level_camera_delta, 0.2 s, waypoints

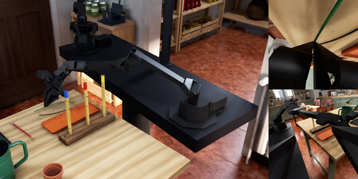R -242 572 1575, 25 12 -96, -96 -12 -26, 66. L -400 796 1247, -50 75 -43, 62 -4 -78, 1. Camera 1627, 1 50 87, 100 -1 0

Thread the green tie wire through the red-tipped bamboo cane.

L500483500500500501499
